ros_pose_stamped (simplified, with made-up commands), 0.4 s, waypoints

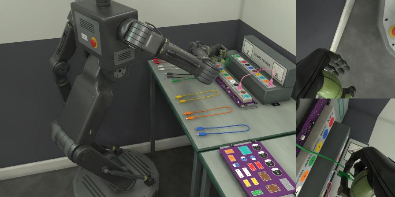R 607 -249 925, 51 -77 -39, 83 56 -2, 1, tips 19 34 106, 21 56 108, 7 45 62, -10 43 56, -22 42 51. L -161 304 439, -69 -32 -65, -40 -58 71, 36, tips 15 -21 124, 21 -72 126, 4 -73 125, -12 -73 122, -27 -75 109. Base. Camera -649 -1121 1668, 52 65 -55, 77 -63 -1
right_pose: {position: {x: 0.6074, y: -0.2492, z: 0.9253}, orientation: {x: 0.386, y: 0.738, z: -0.268, w: 0.485}}
right_gripper: {position: 0.0014}
right_thumb: {thumb_x: 0.0187, thumb_y: 0.0344, thumb_z: 0.1058}
right_index: {index_x: 0.0205, index_y: 0.0564, index_z: 0.1079}
right_middle: {middle_x: 0.0066, middle_y: 0.0452, middle_z: 0.0624}
right_ring: {ring_x: -0.0102, ring_y: 0.0432, ring_z: 0.0558}
right_little: {little_x: -0.0220, little_y: 0.0422, little_z: 0.0506}
left_pose: {position: {x: -0.1610, y: 0.3038, z: 0.4386}, orientation: {x: 0.843, y: -0.340, z: -0.285, w: 0.304}}
left_gripper: {position: 0.0361}
left_thumb: {thumb_x: 0.0153, thumb_y: -0.0213, thumb_z: 0.1245}
left_index: {index_x: 0.0210, index_y: -0.0723, index_z: 0.1256}
left_middle: {middle_x: 0.0041, middle_y: -0.0725, middle_z: 0.1252}
left_ring: {ring_x: -0.0124, ring_y: -0.0730, ring_z: 0.1217}
left_little: {little_x: -0.0272, little_y: -0.0754, little_z: 0.1092}
base: {forward: 0.0000, left: 0.0000, turn_left: 0.000}

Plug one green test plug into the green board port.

right_pose: {position: {x: 0.6182, y: -0.2538, z: 0.8974}, orientation: {x: 0.384, y: 0.721, z: -0.277, w: 0.506}}
right_gripper: {position: 0.0000}
right_thumb: {thumb_x: 0.0182, thumb_y: 0.0401, thumb_z: 0.1034}
right_index: {index_x: 0.0195, index_y: 0.0487, index_z: 0.1041}
right_middle: {middle_x: 0.0066, middle_y: 0.0444, middle_z: 0.0630}
right_ring: {ring_x: -0.0103, ring_y: 0.0431, ring_z: 0.0551}
right_little: {little_x: -0.0213, little_y: 0.0413, little_z: 0.0512}
left_pose: {position: {x: -0.1612, y: 0.3038, z: 0.4386}, orientation: {x: 0.844, y: -0.339, z: -0.285, w: 0.304}}
left_gripper: {position: 0.0366}
left_thumb: {thumb_x: 0.0154, thumb_y: -0.0211, thumb_z: 0.1245}
left_index: {index_x: 0.0210, index_y: -0.0724, index_z: 0.1257}
left_middle: {middle_x: 0.0041, middle_y: -0.0732, middle_z: 0.1252}
left_ring: {ring_x: -0.0125, ring_y: -0.0729, ring_z: 0.1217}
left_little: {little_x: -0.0272, little_y: -0.0760, little_z: 0.1095}
